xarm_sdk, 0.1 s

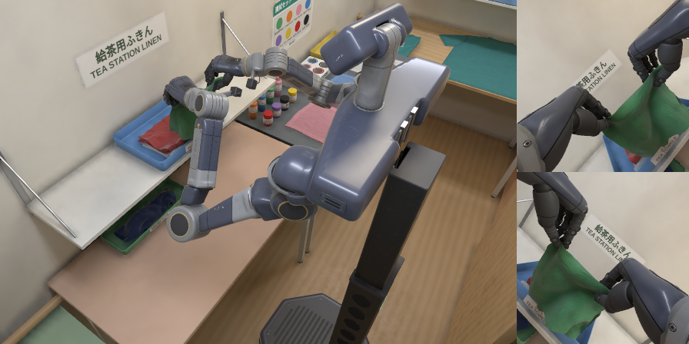R 564 -67 556, 53 14 -84, 79 29 55, 0, tips 15 34 124, 21 49 125, 5 49 126, -13 47 122, -28 49 109. L 563 67 574, 53 -14 -84, -78 32 -54, 0, tips 15 -38 126, 23 -51 126, 4 -52 126, -13 -47 121, -28 -49 109. Base. Camera -180 735 1279, 40 -57 -72, -82 -57 0
right.set_servo_cartesian([563.9, -67.3, 556.3, 146.9, 2.3, 108.8])
right.set_gripper_position(0)
right.move_thumb(15.1, 34.2, 124.3)
right.move_index(21.3, 49.2, 125.3)
right.move_middle(4.8, 49.1, 125.8)
right.move_ring(-12.6, 47.1, 122.1)
right.move_little(-28.0, 48.8, 109.3)
left.set_servo_cartesian([563.1, 66.7, 574.3, -147.3, 3.7, -110.3])
left.set_gripper_position(0)
left.move_thumb(14.7, -37.9, 125.5)
left.move_index(23.3, -51.2, 125.9)
left.move_middle(3.9, -51.7, 126.3)
left.move_ring(-12.8, -46.5, 121.5)
left.move_little(-27.9, -48.9, 109.1)
base.move(0.0, 0.0, 0.0)

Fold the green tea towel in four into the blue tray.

right.set_servo_cartesian([586.3, -67.4, 560.0, 146.0, 2.9, 108.7])
right.move_thumb(17.9, 64.0, 111.3)
right.move_index(19.1, 32.6, 118.0)
right.move_middle(4.9, 41.0, 121.2)
right.move_ring(-12.5, 47.6, 121.9)
right.move_little(-27.6, 49.5, 109.3)
left.set_servo_cartesian([584.9, 67.0, 578.8, -146.2, 4.0, -110.3])
left.move_thumb(18.5, -71.4, 109.7)
left.move_index(19.1, -33.3, 118.5)
left.move_middle(4.7, -41.8, 120.9)
left.move_ring(-12.8, -46.4, 121.4)
left.move_little(-27.8, -49.7, 109.1)
